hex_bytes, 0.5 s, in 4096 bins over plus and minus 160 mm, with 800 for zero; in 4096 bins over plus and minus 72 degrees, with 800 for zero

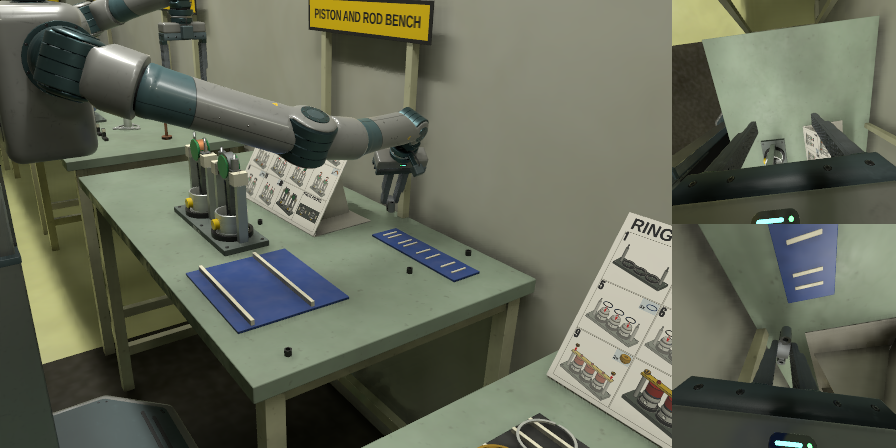R 152 530 1479, -10 87 49, -98 1 -20, 22. L -448 275 1795, 0 100 0, 81 0 58, 100. Base. Camera 604, 0 38 92, 100 -1 0

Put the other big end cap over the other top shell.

8BC8D54C58008037FAFFF80080080080080080038A800800800
